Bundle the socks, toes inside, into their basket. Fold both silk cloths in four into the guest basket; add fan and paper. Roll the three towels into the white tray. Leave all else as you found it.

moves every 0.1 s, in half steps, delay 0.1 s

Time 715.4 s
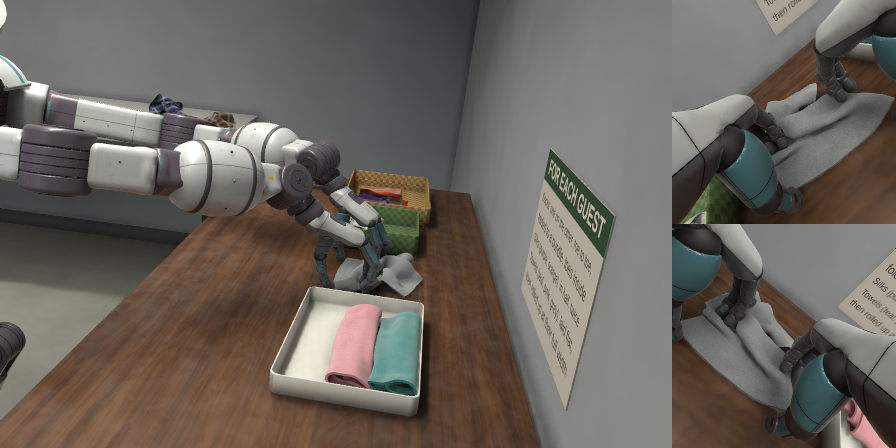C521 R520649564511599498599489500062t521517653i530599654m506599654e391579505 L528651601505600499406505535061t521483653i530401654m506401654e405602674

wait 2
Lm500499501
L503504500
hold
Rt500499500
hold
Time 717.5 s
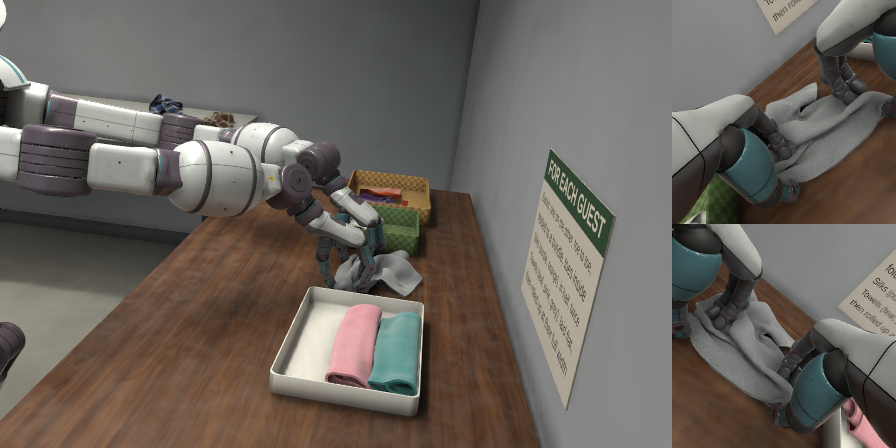C521 R520650564512599498599488500034t522529653i530585654m506583654e391579505 L528651602505600499406505535030t522471654i530422655m506419655e405602674

Rt500504500i500496500m500495500 Lt500493499i500508499m500506499
Rt500504500i500495500m500495500 Lt500494500i500507500m500505500
Rt500505500i500495500m500495500 Lm500504500
Rt499505500i500495500m500495500 Lt500495500i500506499m500504500
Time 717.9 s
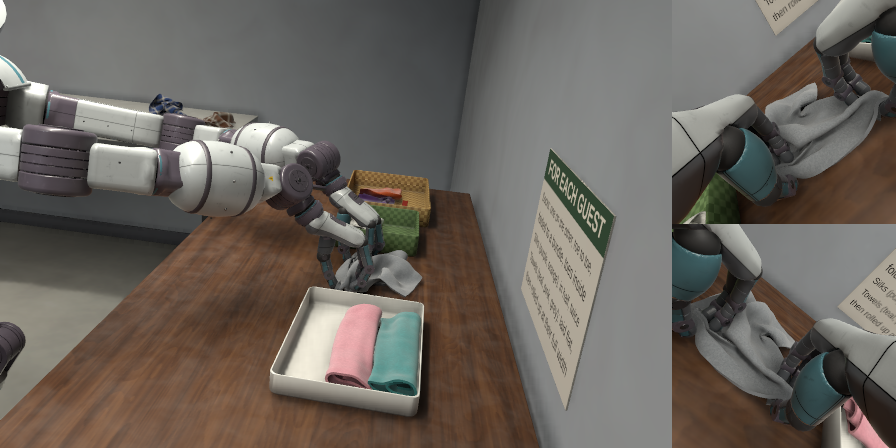C521 R520650564512599498599488500023t522534653i530579655m506576654e391579505 L528651602505600498406506535017t522465654i530430656m506426654e405602674

Rt499505500i500495500m500495500 Lt500494500i500508499m500505500
Rt500505500i500495500m500495500 Lt499493499i500508499m500505500
Rt500505500i500495500m500495500 Lt499492499i500505499m500505500
Rt500505500i500495500m500495500 L500504500501500502500t500497499i500502499m500505500
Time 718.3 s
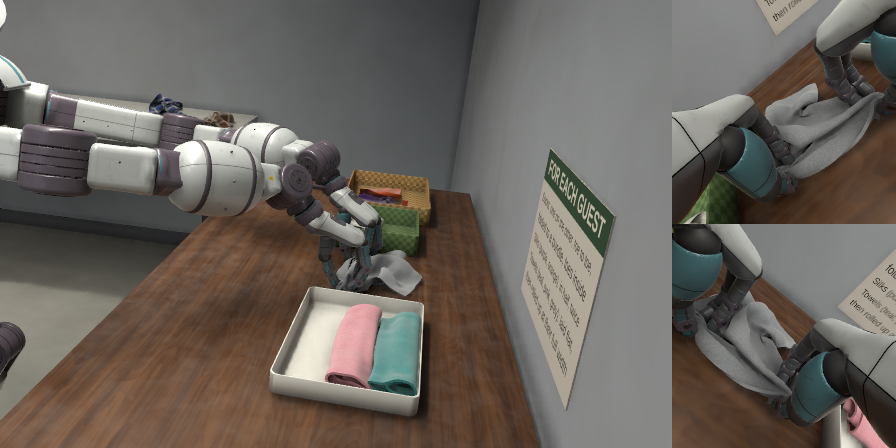C521 R520650564512599498599488500014t521539653i530574655m506571655e391579505 L528651602505600498406506535011t522463654i530433656m506430655e405602674

Rt500506500i500494500m500494500 Lt500497499m500506500
Rt500507500i500494500m500494500 Lm500506499
Rt500508499i500493499m500493499 Lm500507499
Rt500503499i500492499m500493499 Lt500492499i499506498m500502499
